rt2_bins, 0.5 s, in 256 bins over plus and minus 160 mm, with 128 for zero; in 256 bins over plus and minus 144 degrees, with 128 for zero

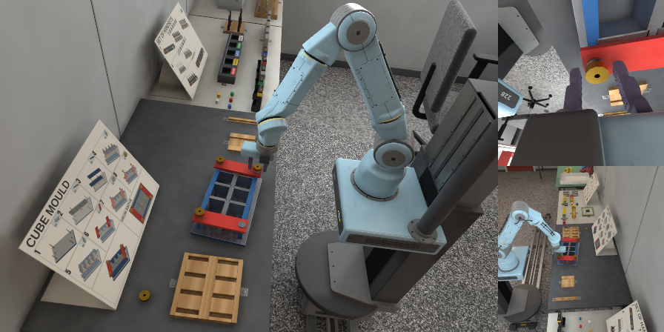R 453 37 95, 0 0 -100, 100 -9 0, 38. Base. Camera 511 857 928, -1 -70 -71, -99 -8 10

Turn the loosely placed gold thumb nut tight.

0 136 115 128 128 128 182 120 128 128 128
